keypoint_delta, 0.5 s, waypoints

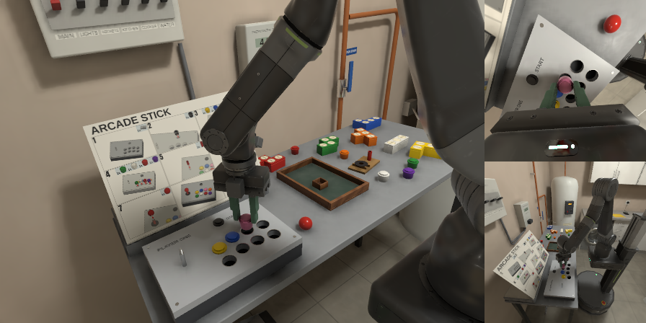R -30 403 517, 0 100 0, 93 0 -36, 32. Base. Camera 1305, -4 46 89, 100 9 0

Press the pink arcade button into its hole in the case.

R500515501528499488469500511 B500500500
